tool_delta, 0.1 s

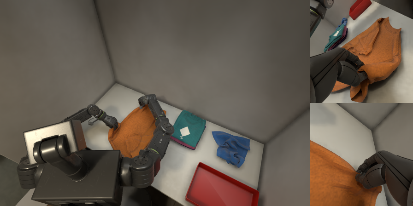R -110 1035 797, -2 100 3, -60 -3 80, 0, tips 15 38 102, 18 49 105, 4 47 104, -11 43 102, -23 45 92. L -303 1012 581, 6 100 -1, -96 6 26, 0, tips 15 -37 102, 19 -50 105, 3 -48 104, -11 -44 102, -24 -46 92. Base. Camera 1069, -1 78 62, 100 1 0

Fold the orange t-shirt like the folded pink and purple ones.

R498494488500500498500t500513494i499488495m500496498r500500500l500500500 L509470479502500500500t500487494i499513495m500504498r500499500l500500500 B500500500
